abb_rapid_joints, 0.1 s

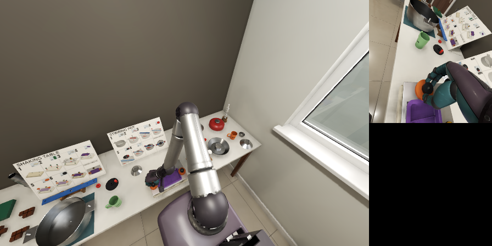R joints 15 70 24 122 -31 -26 -40, 372 168 113, -1 3 -100, 48 88 2, 25, tips 15 26 125, 24 66 126, 6 65 126, -10 41 66, -22 39 59. Torso joints 901. Base. Camera 15 117 989, 63 -32 -71, -46 -89 0
MoveAbsJ [15.1,70.1,24.4,121.7,-31.3,-26.2,-39.9], vmax, fine, tool0;
g_MoveTo 24.7;
Set_thumb [14.6,25.7,124.7];
Set_index [23.9,65.9,125.9];
Set_middle [5.9,65.0,125.7];
Set_ring [-9.9,40.6,65.9];
Set_little [-21.5,38.8,59.2];
Set_torso [901.1];
Set_base [0.0,0.0,0.0];

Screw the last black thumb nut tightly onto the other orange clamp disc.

MoveAbsJ [6.7,70.9,22.7,126.8,-5.0,-45.9,-36.3], vmax, fine, tool0;
g_MoveTo 10.0;
Set_thumb [15.6,31.7,123.7];
Set_index [22.9,60.9,124.9];
Set_middle [5.9,63.0,124.7];
Set_ring [-10.1,40.7,65.2];
Set_little [-21.3,38.8,59.2];
